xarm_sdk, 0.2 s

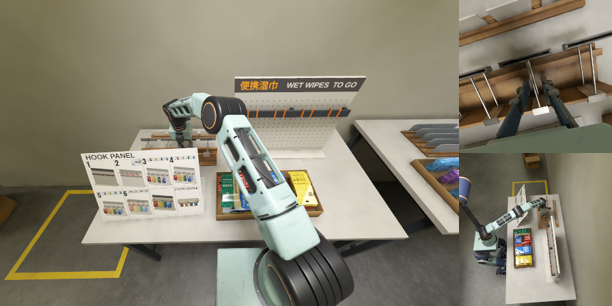R 609 354 46, 8 0 -100, -1 -100 0, 30. Base. Camera -2 134 716, 66 -1 -75, -2 -100 0
arm.set_servo_cartesian([609.3, 353.6, 45.5, -179.8, -4.5, -0.4])
arm.set_gripper_position(185)
base.move(0.0, 0.0, 0.0)

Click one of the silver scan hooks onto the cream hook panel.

arm.set_servo_cartesian([609.4, 353.6, 45.4, -179.9, -5.0, -0.4])
arm.set_gripper_position(0)
